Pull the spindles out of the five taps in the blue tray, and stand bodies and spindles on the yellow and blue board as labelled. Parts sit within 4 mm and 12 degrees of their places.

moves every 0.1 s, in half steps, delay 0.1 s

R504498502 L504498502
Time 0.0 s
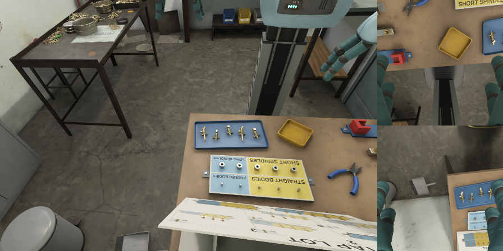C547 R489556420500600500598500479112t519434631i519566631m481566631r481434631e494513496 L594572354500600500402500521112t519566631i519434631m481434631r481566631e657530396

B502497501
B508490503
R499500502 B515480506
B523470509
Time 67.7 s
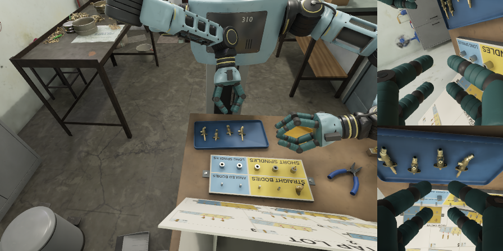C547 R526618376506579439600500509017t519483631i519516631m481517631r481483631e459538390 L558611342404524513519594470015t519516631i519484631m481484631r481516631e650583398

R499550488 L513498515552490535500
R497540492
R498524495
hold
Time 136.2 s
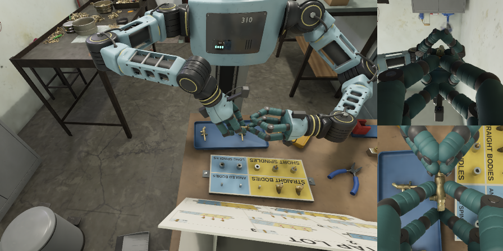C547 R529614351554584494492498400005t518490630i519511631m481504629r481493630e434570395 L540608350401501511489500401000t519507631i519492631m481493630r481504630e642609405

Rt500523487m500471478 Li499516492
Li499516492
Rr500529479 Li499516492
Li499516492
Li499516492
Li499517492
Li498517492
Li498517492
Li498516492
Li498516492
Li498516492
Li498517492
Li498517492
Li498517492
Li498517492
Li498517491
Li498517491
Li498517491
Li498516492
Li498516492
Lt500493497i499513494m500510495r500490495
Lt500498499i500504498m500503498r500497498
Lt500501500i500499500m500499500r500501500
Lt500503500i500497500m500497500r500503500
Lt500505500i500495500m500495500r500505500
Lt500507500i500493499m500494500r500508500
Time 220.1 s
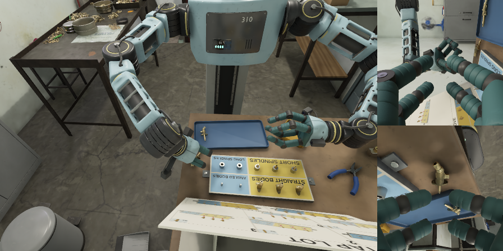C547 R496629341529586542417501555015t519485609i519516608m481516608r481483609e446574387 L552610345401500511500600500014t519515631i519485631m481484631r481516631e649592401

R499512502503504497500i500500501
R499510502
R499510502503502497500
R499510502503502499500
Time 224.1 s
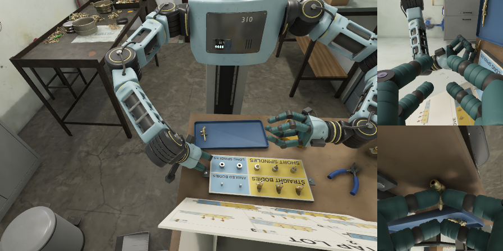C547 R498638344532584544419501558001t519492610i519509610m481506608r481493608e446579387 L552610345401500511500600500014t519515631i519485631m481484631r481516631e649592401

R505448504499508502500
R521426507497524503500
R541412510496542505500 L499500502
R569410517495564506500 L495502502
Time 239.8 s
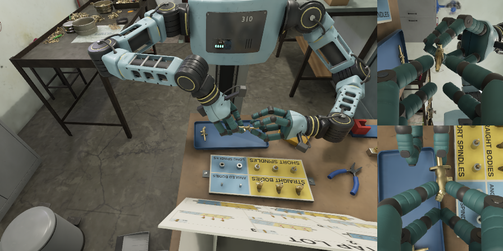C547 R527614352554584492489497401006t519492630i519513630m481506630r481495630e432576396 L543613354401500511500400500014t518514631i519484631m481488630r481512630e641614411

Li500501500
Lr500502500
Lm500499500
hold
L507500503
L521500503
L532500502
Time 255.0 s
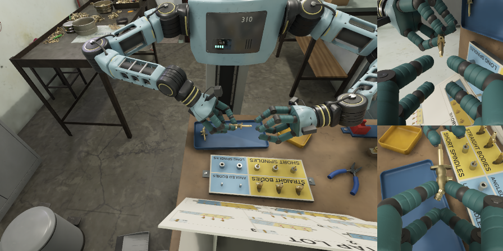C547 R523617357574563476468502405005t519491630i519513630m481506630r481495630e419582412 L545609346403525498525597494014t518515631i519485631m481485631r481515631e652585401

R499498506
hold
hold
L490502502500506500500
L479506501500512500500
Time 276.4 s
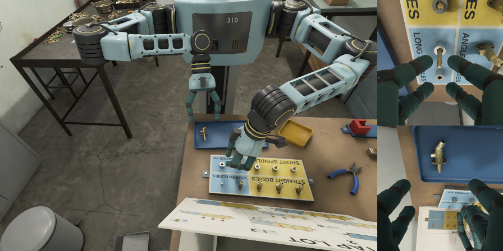C547 R505617371503584446600500506081t519451635i519548635m481547635r481452635e428563392 L526626332475597504489501401016t519516631i519484631m481485631r481515631e603575372

hold
Rr500495499
hold
Rt500512500i500488500m500488500r500512500 L501496503
Ri500488500m500488500r500512500 L501490503
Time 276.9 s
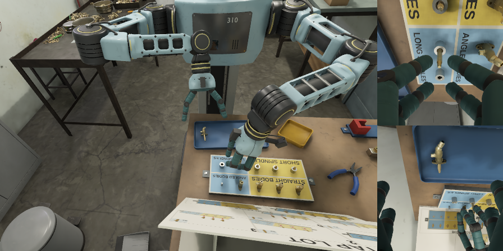C547 R505617371503584446600500506112t519435631i519565631m481565631r481434631e428563392 L526626332475597504489501401016t519516631i519484631m481485631r481515631e603575372

R500500504t500511500i500489500m500489500r500511500 L501482503
Rt500511499i500490499m500490499r500510499 L501472503
R501498507502500501500t500511497i500489499m500489499r500511500 L501464503502498501500
Rt500512492i500489495m500489494r500511496 L501460503503496503500
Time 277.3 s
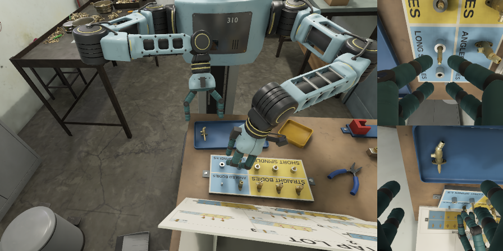C547 R505617371503584446600500506088t519448631i519553631m481552631r481447631e428563392 L526624332475597504489501401016t519516631i519484631m481485631r481515631e603574372

R499498506t500516484i500488488m500487488r500511489 L506462505508486512500
R499500506503498499500t500515483i500483482m500483482r500515484 L515468507512474521500
R499500506t499512487i500486485m500486485r500515484 L525476512520462533500
Rt499509492i500489488m500489488r500512487 L533484515525452540500
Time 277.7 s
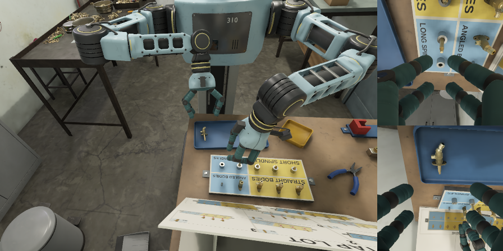C547 R505617372503584447600500506054t519468617i519537622m481537622r481461623e428563392 L526618332470595505495504400016t519516631i519484631m481485631r481515631e606573373

R501500507502500501500t500509496i500491493m500491493r500509491 L538488518533448544500
R501498507502500501500t500510498i500492496m500492496r500508495 L542490519536448545500
R499500506t500506499i500491497m500491498r500509497 L542490519541450545500
Ri500494499m500494499r500507499 L542490519543452546500
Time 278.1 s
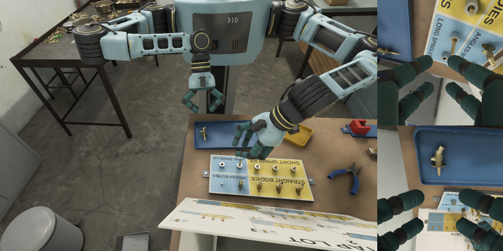C547 R505617372504585448600499506029t518479609i519524610m481524610r481475610e428563392 L531616335448585508518520404016t519516631i519484631m481485631r481515631e618577379

R498500504t500505498i500496497m500496497r500505497 L542490519547454546500
R500502504t500502500i500496500m500497500r500504500 L542492519550456545500
R500502504t500503498i500495497m500495497r500505497 L539492520554460545500
R500504504498500499500t500499501i500498501m500498501r500502501 L540492519556462546500
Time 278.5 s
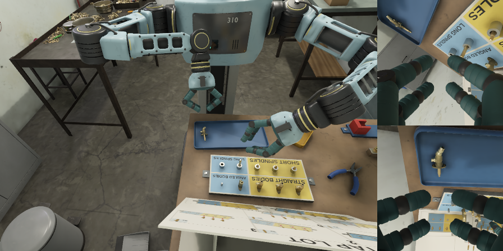C547 R505618373504585448600499506017t518485608i519518608m481518608r481482608e428563392 L537614338427568510533548419016t519516631i519484631m481485631r481515631e629582388

R498504504 L539492520559466545500
R498504504497500501500 L539494520559470545500
R498502504497500501500 L539492520561476544500
R498502504 L537492519563480545500
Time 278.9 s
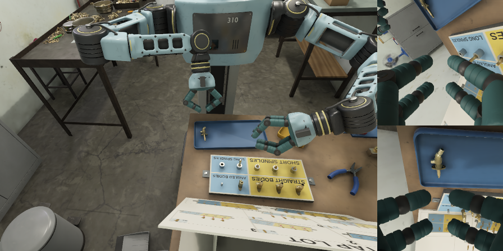C547 R505618373504585447600499506016t518484609i519516609m481516609r481484609e428563392 L543613341411544511532577445016t519516631i519484631m481485631r481515631e636586397

R498504504 L537492519563484545500
R498506504497500501500 L535494519564486543500
R499512502 L532494517557490540500
R499524497 L526496514547494533500
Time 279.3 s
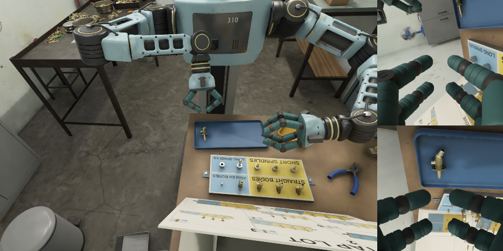C547 R505619373504584446600500507016t518484609i519516609m481516609r481484609e428563392 L549611343402518512515596477016t519516631i519484631m481485631r481515631e639589403

R499540493498500499500 L517496510534496522500
R500554491
R500556491e507516494 L502498505508500506500
R499548493e509508495
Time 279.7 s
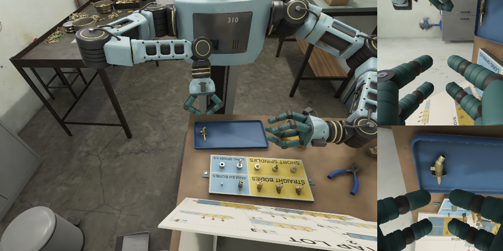C547 R505624372503584446600500506016t518484609i519516609m481516609r481484609e429566391 L552610345401501511501600499016t519516631i519484631m481485631r481515631e640591405

R498534495e508502497
Re503498499
hold
hold
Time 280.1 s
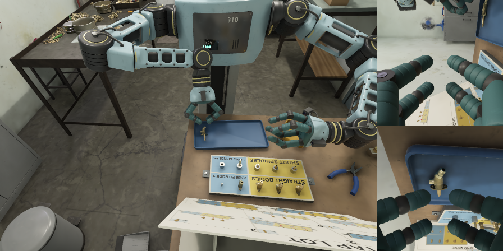C547 R505631371504584445600500506016t518484609i519516609m481516609r481484609e430567391 L552610345401500511500600500016t519516631i519484631m481485631r481515631e640591406

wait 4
L497498501
hold
hold
hold
R497508497
R496518489e503494499 L498498504
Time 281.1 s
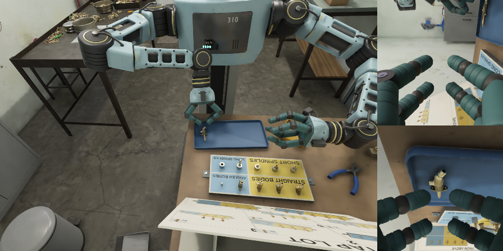C547 R505631371504584446600500507016t518484609i519516609m481516609r481484609e430567391 L552610345401500511500600500016t519516631i519484631m481485631r481515631e640591405

R496526485502500501500e508492497
R496526485e511488496
R497524488e511490496
R498520490e511488496
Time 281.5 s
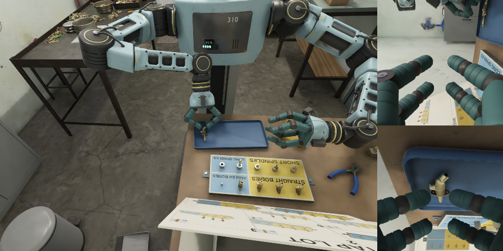C547 R505634369503584446600500506016t518484609i519516609m481516609r481484609e430566390 L552610345401500511500600500016t519516631i519484631m481485631r481515631e640591405

R498514495e511484496
Re508482497
hold
hold
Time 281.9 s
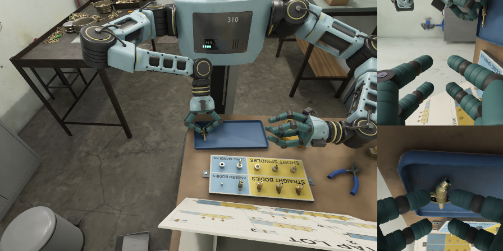C547 R505637367503584446600500506016t518484609i519516609m481516609r481484609e432564390 L552610345401500511500600500016t519516631i519484631m481485631r481515631e640591405

hold
Rt500505500i500495500m500495500r500505500
hold
Rt500505500i500495500m500495500r500505500
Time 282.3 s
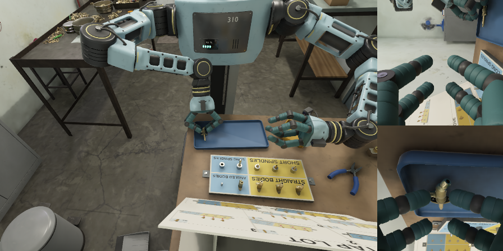C547 R505637367503584446600500507015t518484609i519516609m481515609r481484609e432563390 L552610345401500511500600500016t519516631i519484631m481485631r481515631e640591405

Rt500505500i500495500m500495500r500505500
Rt500505500i500495500m500495500r500505500
Rt500505500i500495500m500495500r500505500
Rt500505500i500495500m500495500r500505500
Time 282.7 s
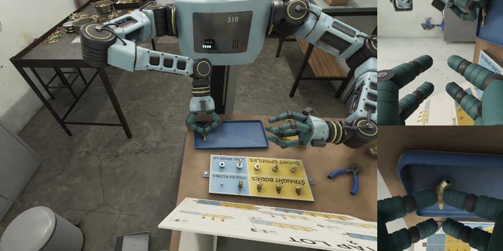C547 R505637367503584446600500507002t518491609i519509609m481509609r481490609e432563390 L552610345401500511500600500016t519516631i519484631m481485631r481515631e640591405

Rt500501499i500498498m500499499r500501499
Rt500502497i500495495m500498497r500502497
Rt500504495i500492493m500496495r500505495
Rm500495496
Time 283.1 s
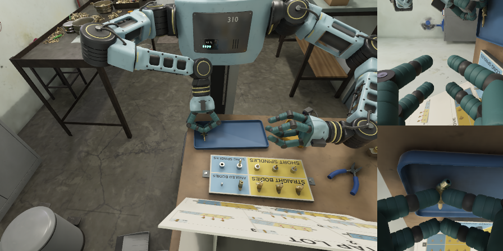C547 R505637367503584446600500507001t518492610i519509610m481507609r481493609e432563390 L552610345401500511500600500016t519516631i519484631m481485631r481515631e640591405

R499500502
hold
Rt500505497
hold
